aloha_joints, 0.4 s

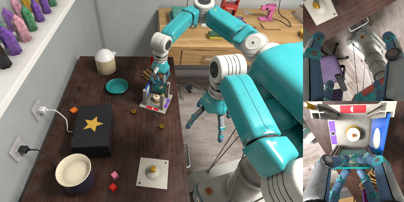R joints 51 93 -53 115 -85 80 -61, 388 -435 104, 0 1 -100, 12 -99 -1, 23, tips 0 -18 123, 18 0 123, 0 18 123, -19 0 123. L joints 104 17 -62 91 -79 100 8, 350 -60 244, 0 0 -100, 0 -100 0, 126, tips 0 73 123, 73 0 123, 0 -73 123, -73 0 123. Torso joints 353. Camera 650 272 775, -20 -65 -73, -96 29 1
[1.823, 0.300, -1.085, 1.595, -1.385, 1.745, 0.131, 1.00, 0.000, 0.073, 0.123, 0.073, 0.000, 0.123, 0.000, -0.073, 0.123, -0.073, 0.000, 0.123, 0.899, 1.631, -0.920, 2.004, -1.491, 1.395, -1.071, 0.18, 0.000, -0.018, 0.123, 0.018, 0.000, 0.123, 0.000, 0.018, 0.123, -0.019, 0.000, 0.123, 0.353]

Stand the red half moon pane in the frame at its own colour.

[1.823, 0.300, -1.085, 1.595, -1.385, 1.745, 0.131, 1.00, 0.000, 0.073, 0.123, 0.073, 0.000, 0.123, 0.000, -0.073, 0.123, -0.073, 0.000, 0.123, 0.922, 1.654, -0.899, 2.005, -1.456, 1.427, -1.082, 0.19, 0.000, -0.019, 0.123, 0.019, 0.000, 0.123, 0.000, 0.019, 0.123, -0.018, 0.000, 0.123, 0.353]
